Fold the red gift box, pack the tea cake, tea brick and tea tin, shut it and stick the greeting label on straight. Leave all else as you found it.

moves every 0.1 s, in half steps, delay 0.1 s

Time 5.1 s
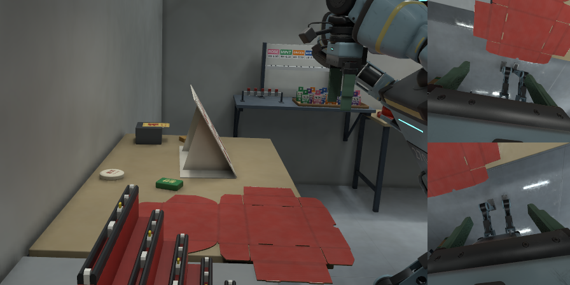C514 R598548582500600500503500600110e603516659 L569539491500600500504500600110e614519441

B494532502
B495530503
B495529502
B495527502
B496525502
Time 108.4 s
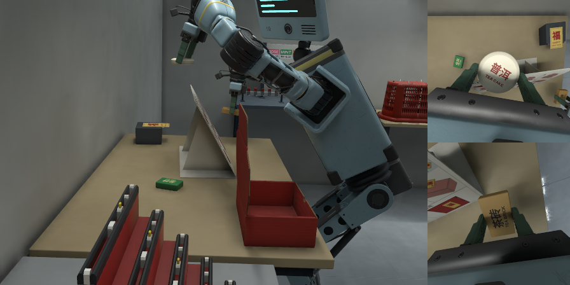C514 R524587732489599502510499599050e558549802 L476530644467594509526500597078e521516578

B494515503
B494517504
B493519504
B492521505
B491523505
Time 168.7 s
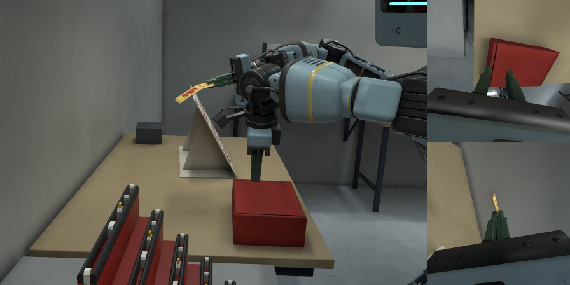C514 R498540576407526475475403492000e601520647 L527581495502597525507474596030e587530433

R534534466501506496500
R551548449501510493500
R559556440502512491500
R567564433502512491500e469498453
R569568430501514490500e464498441
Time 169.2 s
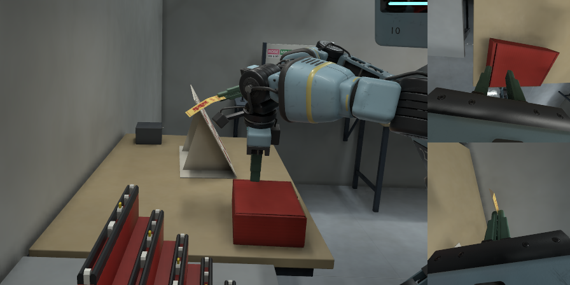C514 R507549566407531481470405494000e596521643 L527581495503597525507475596030e587530433

R572570427502514488500e458504428
R573572426502514488500e458508420
R573570429502514488500e460510411
R572568430502514488500e462518405
R565562435501512490500e469522406
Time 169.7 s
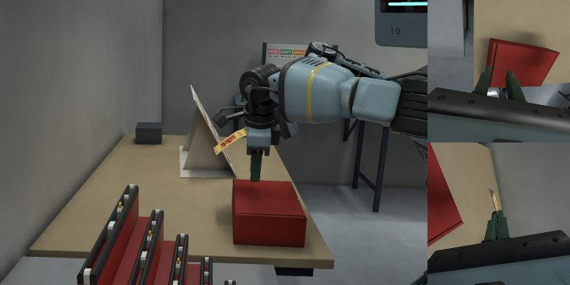C514 R525566548408539492461408497000e586523624 L527581495503597525507475596030e587530433

R558556444502512491500e476526414
R546544455501510493500e484520429
R534532466500506494500
R517518483
R504504495
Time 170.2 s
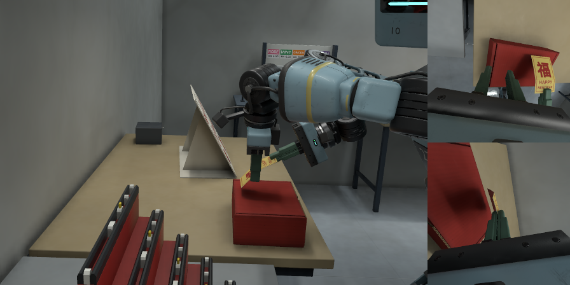C514 R541581533411546502454411501000e580528603 L527581495503597525507475596030e587530433

R500500500
hold
R500502500 L500502503
R500510500 L499506520497500500500
R497520500 L499514541492500501500
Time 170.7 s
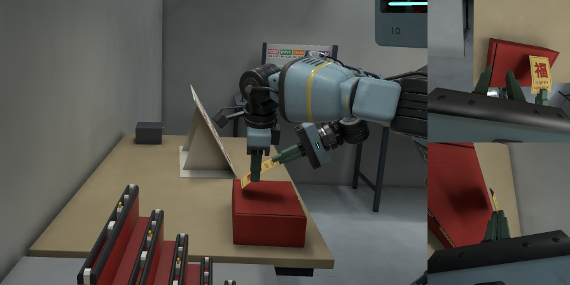C514 R542583531412547502453412501000e579529602 L527581495503597525507475596030e587530433

R497526500502502501500 L497520560487498500500
R500526500 L496524573487498500500
R507524501 L497528581484498500500e474494580
R514524502 L498532590483498501500e474494596
R518526500 L498532592482498503500
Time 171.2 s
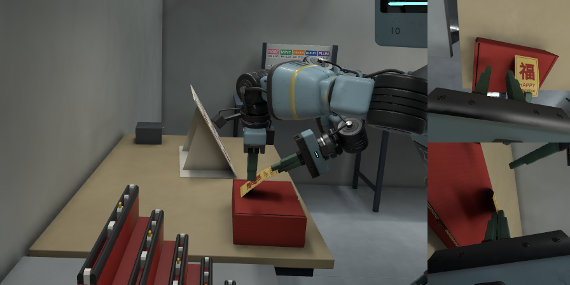C514 R542589531411546503454411501000e578533600 L527587511502599514505486599030e581530449

R517530499 L499536588483498501500
R514530499 L497542568486498501500
R511530499 L498550548490498499500
R508526499e498508490 L499548526
R506522500e500508494 L499542510
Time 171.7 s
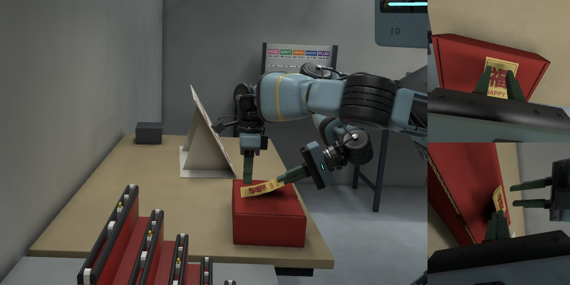C514 R546597531411546503454411501000e577538597 L527598532501600500504500600030e577534474

R503512500e500504497 L499536502
Re500504497 L500534500
L500520500
hold
hold
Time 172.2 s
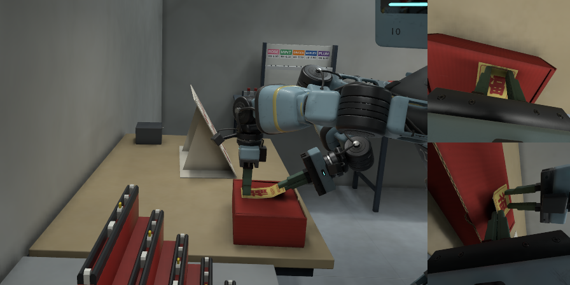C514 R547600531411546503454411501000e577539596 L527605533501600500503500600030e576538475

R501500498
R501500498501500498510
R501498498
R503494500
R518488500
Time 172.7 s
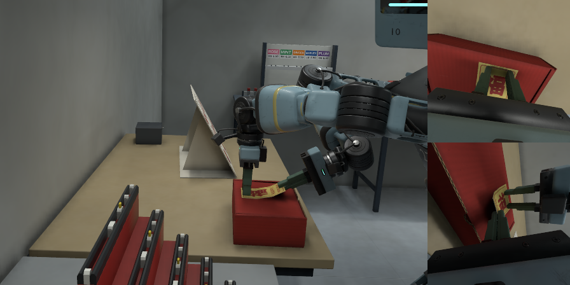C514 R547599531411546503454411501000e577539596 L527605533501600500504500600030e576538475

R541482504500500497513
R563482519501500493500 L497516500500500500500
R562488542502502486508
R550494571505502475500e505482565
R532494595507502467507e515468599 L498514499
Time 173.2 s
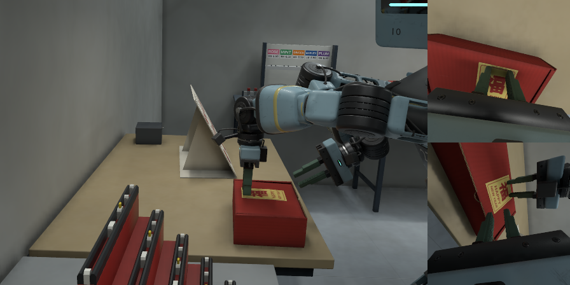C514 R560595537415553504447415500021e577537599 L527605534500600500504500600030e576538475

R502488603507502464500 L503502500
R475482604508500465507 L510490498
R457476600506494471500 L524490499e504480483
R454474595502490479507 L534498500
R453476593496486486500 L524514499
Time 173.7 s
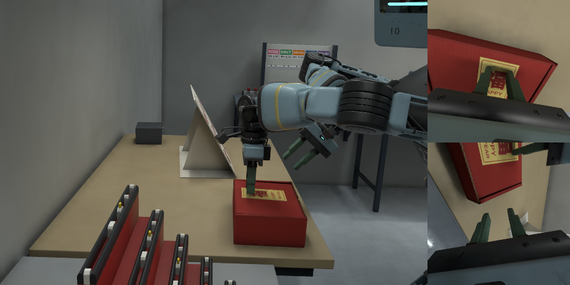C514 R557591565434575506425435493041e587530633 L530604533501600500504500600030e576536473

R451480589494484492505 L507522498
R453484583494482495500 L504504501
R461486571494482498503e570516572 L511490499
R468488557494486500500e557512553 L524490499
R476490540494490500500e540510534 L533498499
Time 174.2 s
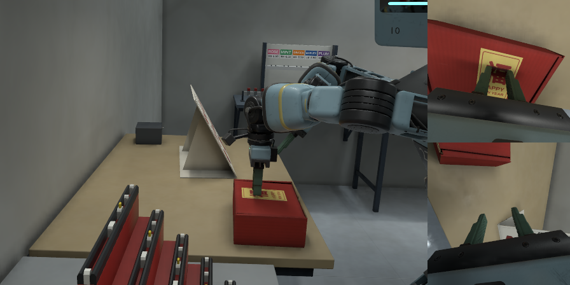C514 R545586587440579492422439485050e608533660 L534604533501600500504500600030e576535470

R488496521497494500500 L524516499
L508522499
R500502500 L506504500
L511490499
L524490499
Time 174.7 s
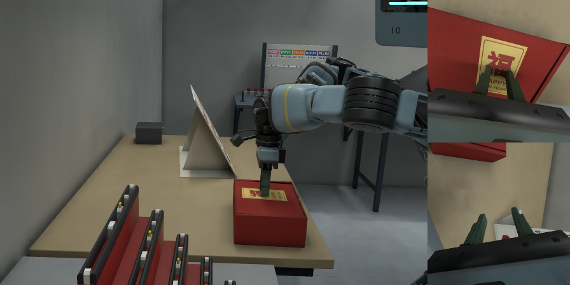C514 R543585591440579488423439483050e613535665 L539605533501600500504500600030e577534468

L533498499e505482488
L523514501e501496496
L507520501e498508499
L506504500e500502497
L511490499e503488497
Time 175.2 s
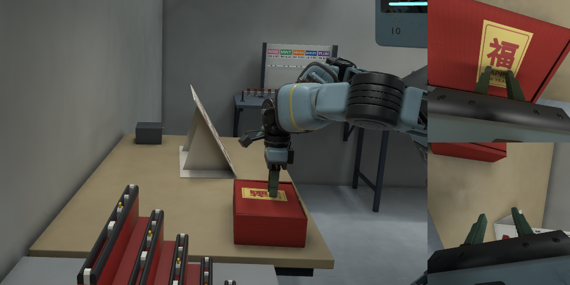C514 R543585591440579489423439483050e613535665 L544605533500600500504500600030e577532465

L524490499e503490490
L534498500e503492487
L524516499
L506522500
L500520500
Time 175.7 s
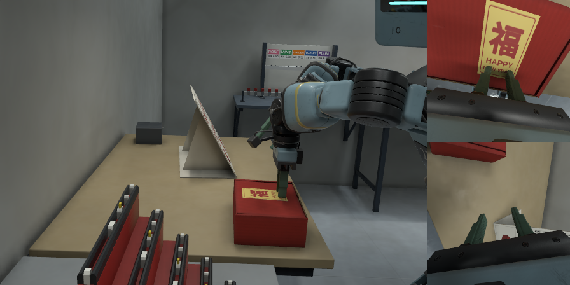C514 R543585591440579489423439483050e613534665 L550605532500600500504500600030e578530463

hold
hold
hold
L500492500
L500466494500500497508
L496438473
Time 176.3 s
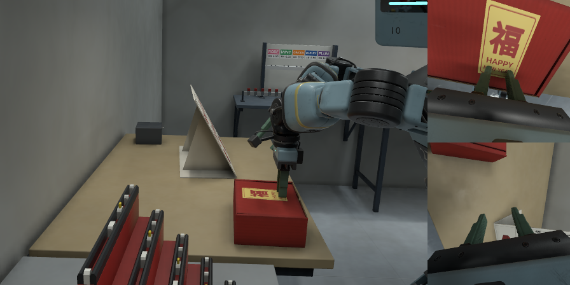C514 R543586591440579489423439483050e613535665 L550604532501600499504501600030e578530463

L494432445500500500518e520462451
L493450415e524470431
L490474394500500500513e528486414
L487486385e532500406
L490488384500500500510e535502412
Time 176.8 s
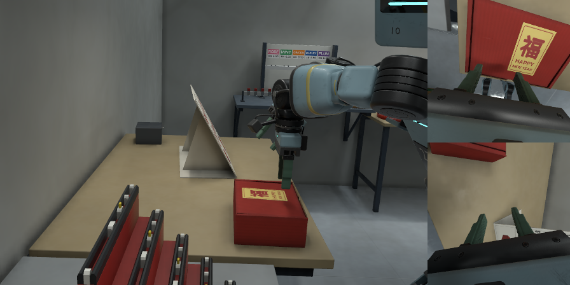C514 R543585591440579489423439483050e613535665 L547591512500600500504500600064e583523448

L491490396e535500428
L491492409498500499506
L494494430
L496494449
L498496472
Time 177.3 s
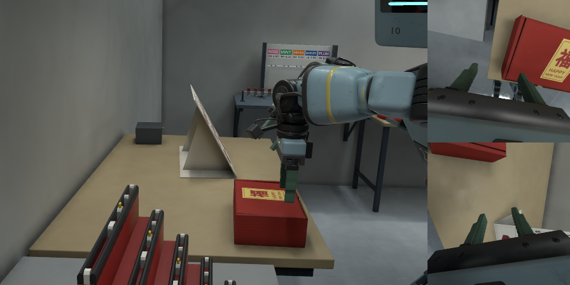C514 R543585591440579489423439483050e613535665 L545589488501600500504500600080e592524428

hold
hold
hold
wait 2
L500502500
hold
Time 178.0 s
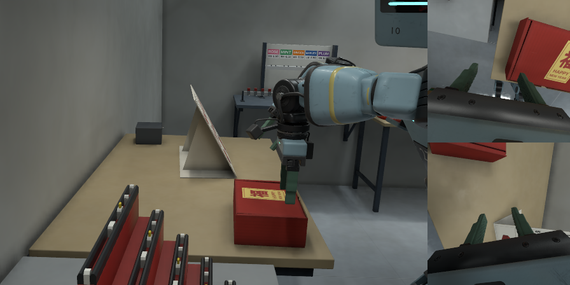C514 R543585591440579489423439483050e613535665 L544588485501600499504501600080e593525426

hold
hold
hold
hold
hold
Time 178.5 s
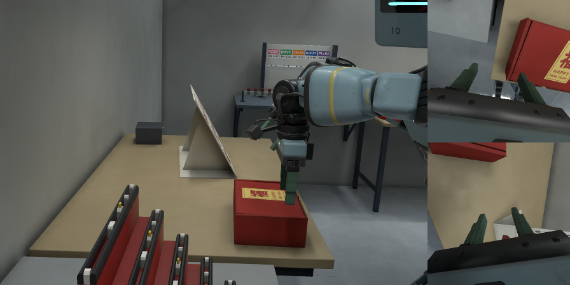C514 R543585591440579489423439483050e613535665 L544589485501600499504501600080e593525426

hold
hold
hold
hold
hold
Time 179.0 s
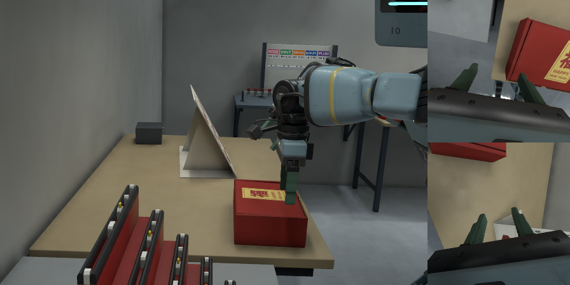C514 R543585591440579489423439483050e613535665 L544589485501600499504501600080e593525426

done
